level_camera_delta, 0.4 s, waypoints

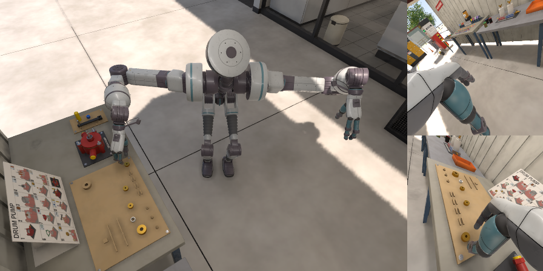R -448 1167 858, -1 100 -4, -21 -4 -98, 22, tips 22 29 153, 22 88 155, 8 54 92. L 706 970 909, 0 100 0, -2 0 100, 119, tips 21 14 152, 30 -130 154, 6 -130 154. Base. Camera 1230, 0 75 66, 100 0 0

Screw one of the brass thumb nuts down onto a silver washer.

R508531493500500500501t499500500i500499500m500500500 L500500500
